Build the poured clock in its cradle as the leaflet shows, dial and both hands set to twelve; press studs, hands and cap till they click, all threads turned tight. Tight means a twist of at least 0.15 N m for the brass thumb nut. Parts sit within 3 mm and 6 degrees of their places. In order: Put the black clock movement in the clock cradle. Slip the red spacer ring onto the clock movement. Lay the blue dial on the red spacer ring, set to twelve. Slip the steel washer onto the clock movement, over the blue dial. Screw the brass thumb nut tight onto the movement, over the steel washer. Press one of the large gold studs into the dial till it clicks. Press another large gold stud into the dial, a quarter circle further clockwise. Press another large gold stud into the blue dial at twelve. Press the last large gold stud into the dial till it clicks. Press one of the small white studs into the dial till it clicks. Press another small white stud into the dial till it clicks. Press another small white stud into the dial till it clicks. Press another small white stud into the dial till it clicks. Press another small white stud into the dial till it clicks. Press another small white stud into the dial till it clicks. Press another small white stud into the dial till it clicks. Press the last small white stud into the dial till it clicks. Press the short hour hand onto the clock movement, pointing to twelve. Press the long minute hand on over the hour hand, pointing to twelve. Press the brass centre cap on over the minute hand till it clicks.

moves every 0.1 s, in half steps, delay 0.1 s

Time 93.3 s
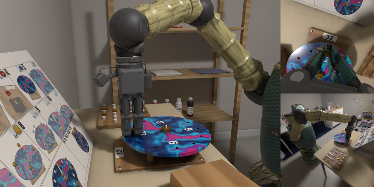C514 R494552371500600500485500599015e559475471

R502520500
R502520501
hold
R502508500
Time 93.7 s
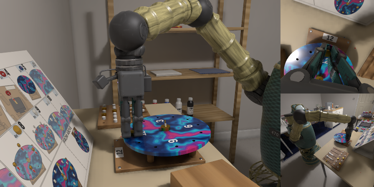C514 R494553371500600499485501599015e558476471

R502498500
R502492500
R500492500
R500494500
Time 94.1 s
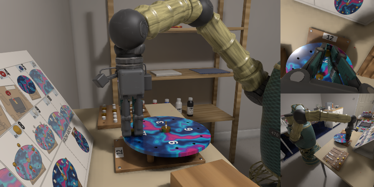C514 R494552371500600500485500599015e559476471

hold
hold
hold
R500508500
R500518500
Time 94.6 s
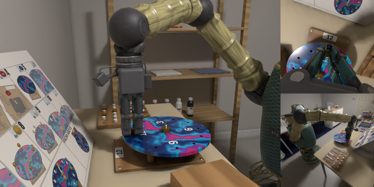C514 R494551371500600500485500599015e559475471

R500524500
R502524500
R502526501
R502524500
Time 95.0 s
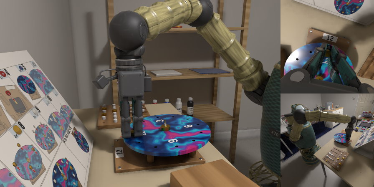C514 R494553371500600499485501599015e558476471

R502512500e497504503
R502498500e499500502
R502492501
R502490500
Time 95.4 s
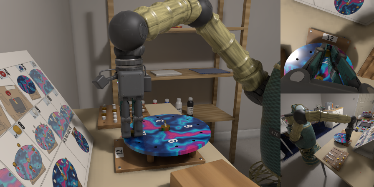C514 R494553371500600500485500599015e558476471

R500494500
hold
hold
hold
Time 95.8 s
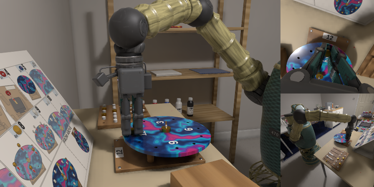C514 R494551371500600500485500599015e558475471

R500506500
R500510500
R500512500
R502512500
R502518500
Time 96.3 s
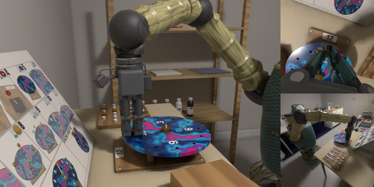C514 R494552371500600500485500599015e558475471

R502520500
hold
hold
R502508500
R502498500
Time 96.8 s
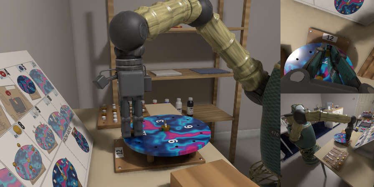C514 R494553371500600499485501599015e558476471

R502492500
R500492500
hold
hold
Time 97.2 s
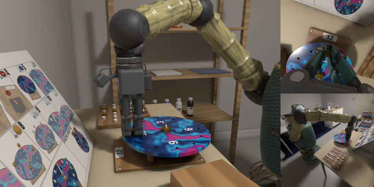C514 R494552371500600500485500599015e559475471

hold
R500490500
R500484500
R500486500
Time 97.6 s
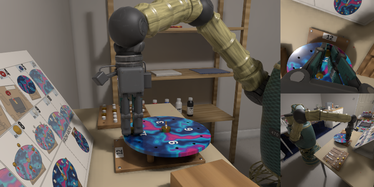C514 R494550371500600500485500599015e559475471

R500496500
R500506500
R502512500
R502512500e495506503
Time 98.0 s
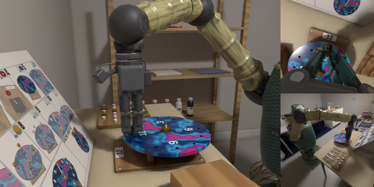C514 R494550371500600500485500599015e559475471

R500510500
R502506501
R506504501
R506506501
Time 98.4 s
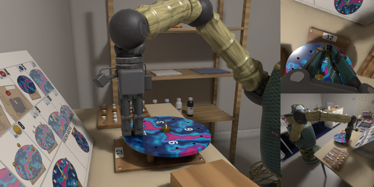C514 R495552371500600500485500599015e559475471

R504510501
R504514501
R504518501
R504520501
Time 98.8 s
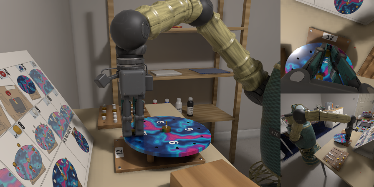C514 R495552371499600499485500599015e559475471

hold
hold
R504508501
R502500500
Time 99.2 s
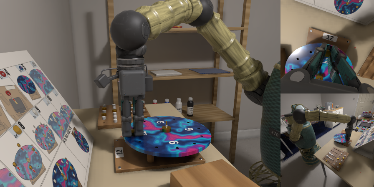C514 R495553371499600499485500599015e559475471

R502494500
R500490500
hold
hold
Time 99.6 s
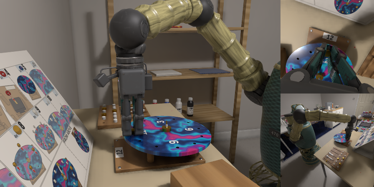C514 R495551371500600500485500599015e559475471

hold
R500504500
R500508500500500500510
R500508500500500500508
hold
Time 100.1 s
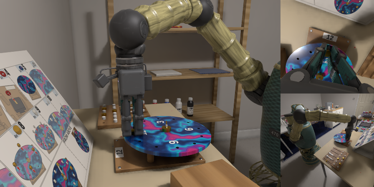C514 R494552371500600500485500599015e559475471

R502502500
R500500500
R500490500
R499476504e499498506
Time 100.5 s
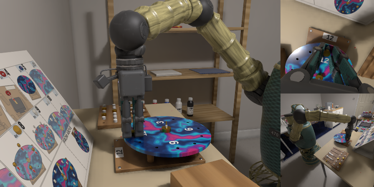C514 R494553371500600500485500599023e559475471

R488466527
R474464555500500500505
R465472578
R459486590e489494568
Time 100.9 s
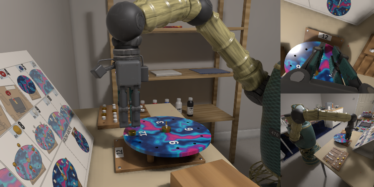C514 R492547377500600500485500599025e559474476

R456498594e486502571
R454504595e487504569
R456506594e490504564
R456510594e490506564
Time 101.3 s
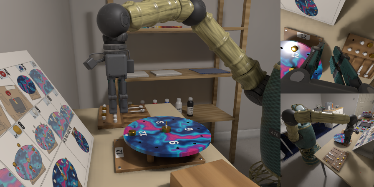C514 R482545397500600500485500599028e557473491

R456516594e490510562
R458520592e489512560
R459526588e488514556
R461530581e489516550
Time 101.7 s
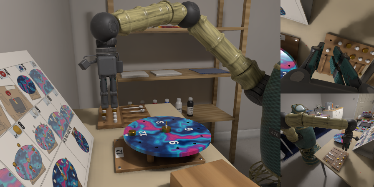C514 R473548418500600500485500599028e554475505

R469534563e491516539
R480534546
R489528525
R496518511
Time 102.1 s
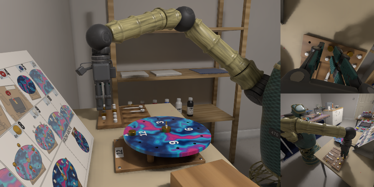C514 R466556432500600500485500599028e552478513

R499508502
hold
hold
hold
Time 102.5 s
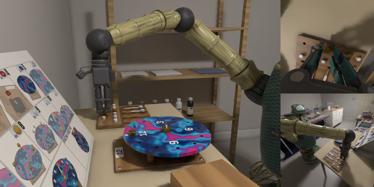C514 R465558434500600500485500599028e552479514

R500508498500500500495
R500516498
R500518500
R500514500
R502510500
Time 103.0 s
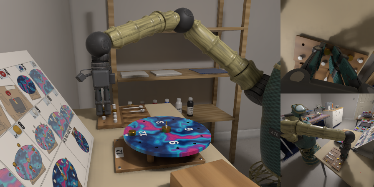C514 R465561434500600500485500599023e551480514

R502508500
hold
hold
R500500498500500500488
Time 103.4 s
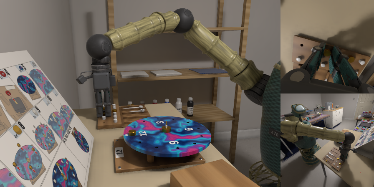C514 R465563434500600500485500599023e551480514

hold
hold
hold
R500496500
R502484500
